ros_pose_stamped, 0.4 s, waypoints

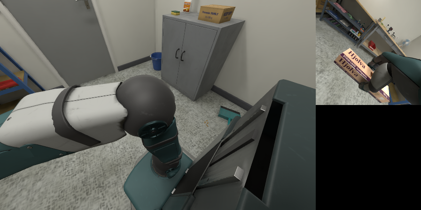R 311 489 753, 11 11 -99, 42 90 14, 40, tips 14 18 125, 21 73 125, 4 74 126. Base. Head -46 49. Camera -6 117 1129, 46 -48 -75, -72 -69 0
pose: {position: {x: 0.3110, y: 0.4890, z: 0.7529}, orientation: {x: 0.218, y: 0.973, z: 0.064, w: 0.042}}
gripper: {position: 0.0403}
thumb: {thumb_x: 0.0143, thumb_y: 0.0182, thumb_z: 0.1246}
index: {index_x: 0.0214, index_y: 0.0733, index_z: 0.1253}
middle: {middle_x: 0.0039, middle_y: 0.0736, middle_z: 0.1256}
base: {forward: 0.0000, left: 0.0000, turn_left: 0.000}
head: {pan: -0.808, tilt: 0.849}

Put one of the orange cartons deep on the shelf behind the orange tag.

pose: {position: {x: 0.3102, y: 0.4894, z: 0.7527}, orientation: {x: 0.218, y: 0.973, z: 0.064, w: 0.042}}
gripper: {position: 0.0253}
thumb: {thumb_x: 0.0163, thumb_y: 0.0322, thumb_z: 0.1226}
index: {index_x: 0.0210, index_y: 0.0669, index_z: 0.1240}
middle: {middle_x: 0.0043, middle_y: 0.0681, middle_z: 0.1241}
base: {forward: -0.0294, left: 0.0005, turn_left: -0.032}
head: {pan: -0.806, tilt: 0.849}
